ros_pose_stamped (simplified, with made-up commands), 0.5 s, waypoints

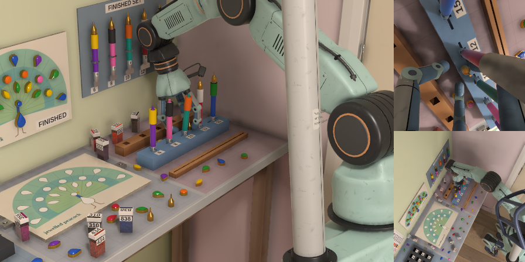R 548 11 43, -26 -18 -95, -78 62 9, 40, tips 0 -27 147, 24 14 147, -25 14 147. Camera -739 886 733, 74 -53 -41, -57 -82 2
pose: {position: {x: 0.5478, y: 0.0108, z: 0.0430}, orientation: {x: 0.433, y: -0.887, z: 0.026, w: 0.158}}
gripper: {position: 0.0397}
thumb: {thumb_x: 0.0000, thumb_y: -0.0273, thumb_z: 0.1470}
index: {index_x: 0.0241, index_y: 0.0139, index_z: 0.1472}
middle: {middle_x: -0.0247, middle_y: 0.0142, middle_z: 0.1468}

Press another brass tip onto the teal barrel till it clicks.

pose: {position: {x: 0.5359, y: 0.0055, z: 0.0623}, orientation: {x: 0.516, y: -0.843, z: 0.021, w: 0.152}}
gripper: {position: 0.0022}
thumb: {thumb_x: 0.0000, thumb_y: -0.0116, thumb_z: 0.1425}
index: {index_x: 0.0063, index_y: 0.0031, index_z: 0.1405}
middle: {middle_x: -0.0066, middle_y: 0.0041, middle_z: 0.1407}
